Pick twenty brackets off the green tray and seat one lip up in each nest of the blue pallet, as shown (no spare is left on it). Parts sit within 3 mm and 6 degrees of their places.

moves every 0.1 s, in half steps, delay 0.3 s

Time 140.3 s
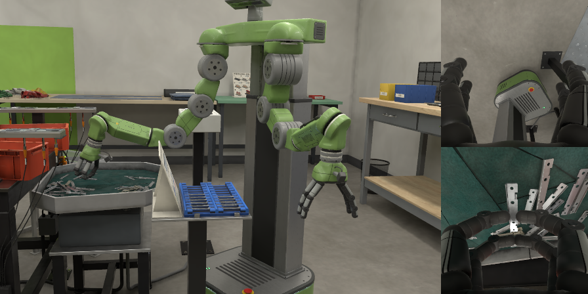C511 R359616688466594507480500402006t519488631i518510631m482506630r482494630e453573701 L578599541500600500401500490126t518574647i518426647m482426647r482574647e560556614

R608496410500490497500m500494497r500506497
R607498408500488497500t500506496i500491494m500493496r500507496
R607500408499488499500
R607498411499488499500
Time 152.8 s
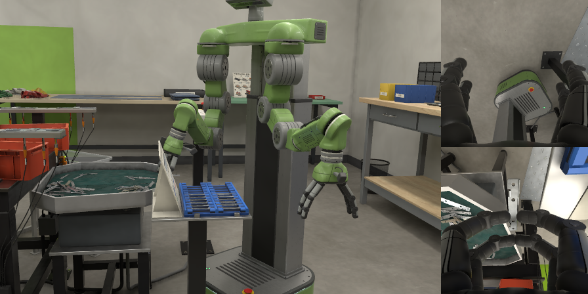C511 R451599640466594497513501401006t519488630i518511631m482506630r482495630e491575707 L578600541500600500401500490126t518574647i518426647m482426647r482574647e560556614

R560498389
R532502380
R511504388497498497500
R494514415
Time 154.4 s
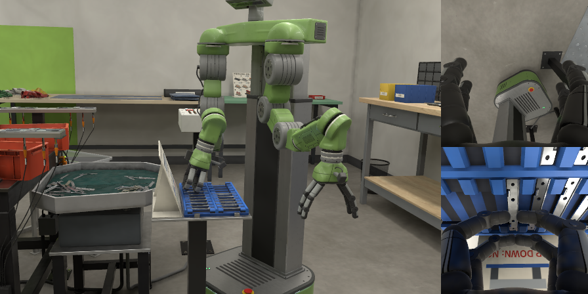C511 R475604601468595495516500401006t519488631i518510631m482507630r482495630e493573677 L578600541500600500401500490126t518574647i518426647m482426647r482574647e560556614

R500498503
hold
Re500464508
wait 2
Rt500501499i500498499m500498499r500502499
R500496503t500499500i500499500m500499500r500501500
Ri500501500m500501500r500499500
R500496503t500498500i500502500m500502500r500498500
R500496503t500497500i500504500m500503500r500497500
R502492504t500495500i500505500m500507500r500493500
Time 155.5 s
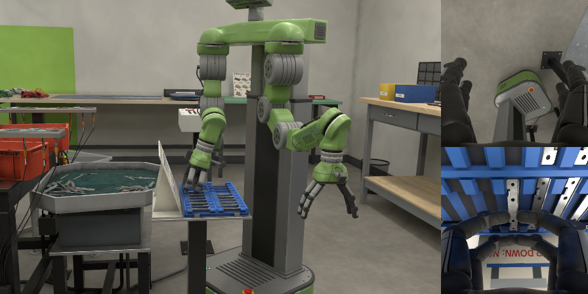C511 R475604602468595495516500401006t519487631i518510631m482507630r482494631e493573677 L578600541500600500401500490126t518574647i518426647m482426647r482574647e560556614

R509478514t500492500i500509500m500511500r500488500
R515466533t500495500i500507500r500489500
R514470573
R504484607
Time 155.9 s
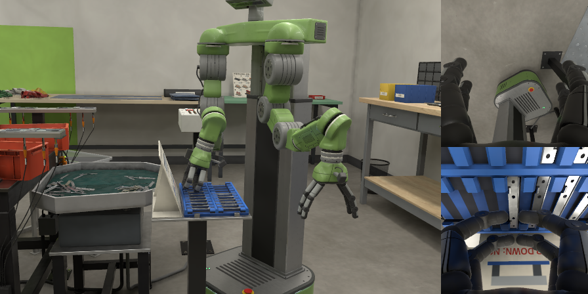C511 R475602602468595495516500401015t519483631i518514631m482512630r482490631e493572677 L578600541500600500401500490126t518574647i518426647m482426647r482574647e560556614

R482494625
R458500625
R426506606
R401512580504504501500
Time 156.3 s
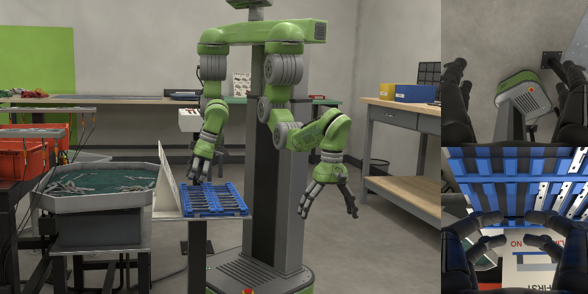C511 R477597615468595494516499401025t519479631i518520631m482520630r482481631e493571689 L578600541500600500401500490126t518574647i518426647m482426647r482574647e560556614

R380512544503506503500
R369512518501508501500
R363510504501510501500
R361512502500510503500
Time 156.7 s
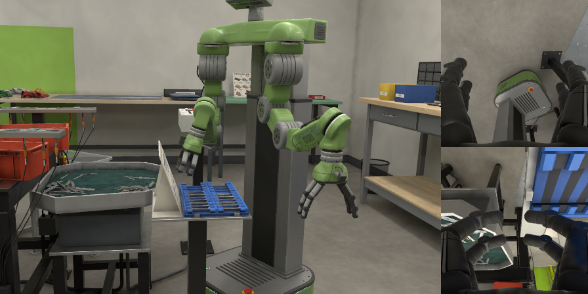C511 R464598637469595494516499401025t519479631i518520631m482520630r482480631e492574708 L578599541500600500401500490126t518574647i518426647m482426647r482574647e560556614

R364524505500510503500
R370538510500510503500
R373548522500512503500
R377550533499512504500
